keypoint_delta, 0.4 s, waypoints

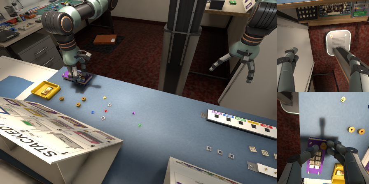R -272 415 476, 0 100 0, -20 0 -98, 20, tips 0 -19 146, 12 18 147, -12 18 147. L 389 409 465, 0 100 1, -87 -1 49, 126, tips 0 75 145, 12 -74 147, -12 -74 147. Base. Camera 471, -2 75 67, 100 3 0

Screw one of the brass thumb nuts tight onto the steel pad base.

R496501500463499493539499505t500500500i500501500m500501500 L500500500 B500501500
